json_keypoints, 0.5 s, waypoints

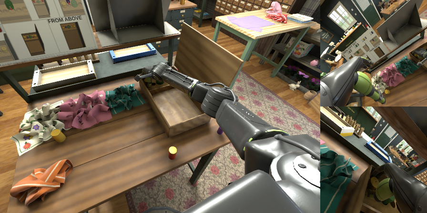R 742 -246 65, 26 -1 -96, 96 -1 26, 31, tips 16 21 125, 24 68 125, 6 67 126, -10 43 56, -22 42 51. L 553 64 557, 0 0 -100, -100 0 0, 96, tips 15 12 123, 21 -106 124, 4 -106 125, -13 -107 122, -28 -104 102. Base. Head -25 48. Camera 97 -20 607, 60 -29 -74, -42 -91 1
{"right": {"points": [710.7, -244.4, 181.0, 717.8, -245.2, 58.6, 767.1, -245.9, 72.1], "thumb": [16.4, 21.5, 124.7], "index": [23.8, 67.9, 124.9], "middle": [5.9, 67.2, 125.8], "ring": [-9.8, 42.9, 55.7], "little": [-21.6, 41.5, 51.2]}, "left": {"points": [552.8, 64.1, 677.4, 495.0, 64.0, 557.3, 611.0, 64.3, 557.4], "thumb": [15.1, 12.0, 123.1], "index": [21.1, -105.7, 124.2], "middle": [4.0, -106.2, 125.3], "ring": [-12.5, -106.9, 121.5], "little": [-28.1, -104.4, 102.2]}, "base": [0.0, 0.0, 0.000], "head": [-0.436, 0.839]}

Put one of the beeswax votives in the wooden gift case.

{"right": {"points": [710.7, -244.2, 172.6, 724.8, -245.1, 52.0, 760.1, -245.6, 61.7], "thumb": [16.5, 37.5, 120.7], "index": [22.8, 61.3, 123.3], "middle": [6.0, 59.5, 123.4], "ring": [-10.0, 42.8, 55.6], "little": [-21.1, 41.1, 51.6]}, "left": {"points": [552.7, 64.1, 677.3, 495.0, 64.0, 557.2, 611.0, 64.3, 557.5]}, "base": [-0.1, 0.0, 0.000], "head": [-0.433, 0.838]}
